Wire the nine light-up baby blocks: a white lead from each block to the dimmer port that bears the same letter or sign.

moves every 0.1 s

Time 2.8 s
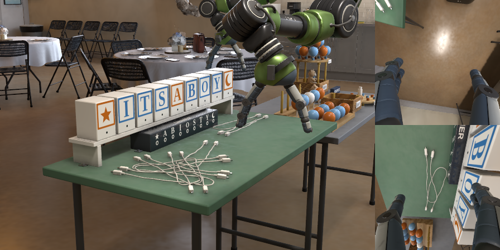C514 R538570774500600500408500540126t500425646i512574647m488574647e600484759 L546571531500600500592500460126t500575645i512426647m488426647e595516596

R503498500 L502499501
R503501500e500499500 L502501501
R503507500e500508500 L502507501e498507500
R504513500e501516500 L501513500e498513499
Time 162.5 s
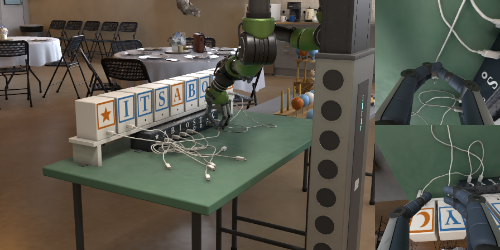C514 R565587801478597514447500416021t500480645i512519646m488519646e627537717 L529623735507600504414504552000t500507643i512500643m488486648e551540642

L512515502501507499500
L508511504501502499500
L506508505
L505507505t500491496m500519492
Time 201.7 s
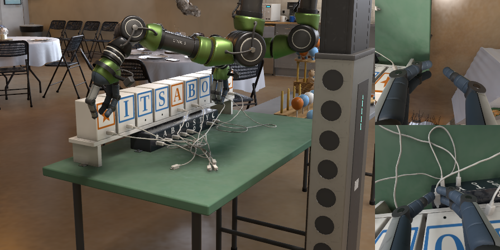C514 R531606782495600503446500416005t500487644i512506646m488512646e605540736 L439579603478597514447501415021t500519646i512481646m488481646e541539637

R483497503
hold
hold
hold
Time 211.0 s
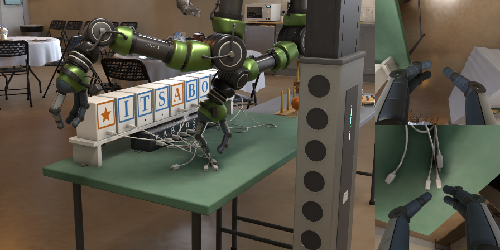C514 R519617641504600493599497514022t500480645i512519646m488519646e594540707 L422579576478596515447501415021t500519646i512481646m488481646e525539610

hold
hold
hold
hold
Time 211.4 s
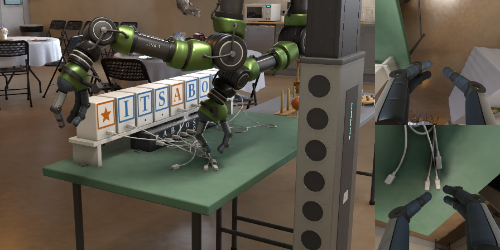C514 R520617642504600493599497514022t500480645i512519646m488519646e594540707 L422579577478596514447500415021t500519646i512481646m488481646e525539611

R503508495500499500500
R506518490500498500500
R508526488500497500500
R508529489500497500500
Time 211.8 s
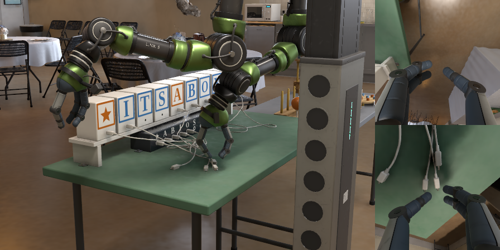C514 R521622639504600493599497516022t500480645i512519646m488519646e593540706 L422579576478596514447501415021t500519646i512481646m488481646e525539611

R505527496
R502522504
R499513512
R498505517
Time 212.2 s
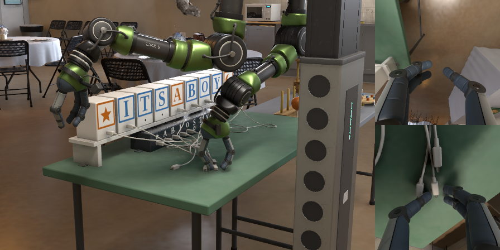C514 R522630639505600493598497518022t500480645i512519646m488519646e591540704 L422579576478596514447501415021t500519646i512481646m488481646e525539611

R498502516
R498502513
R499502508
hold
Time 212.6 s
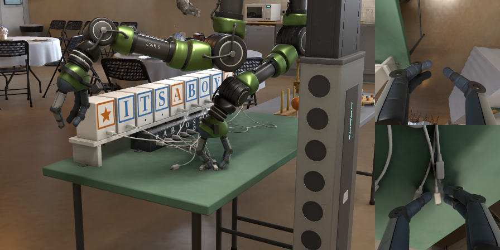C514 R520630643504600493598497518021t500481645i512519646m488519646e592540706 L422579576478596514447501415021t500519646i512481646m488481646e525539611

hold
Rt500503501i500496500m500496500
Rm500495500
Rt500504500i500495500
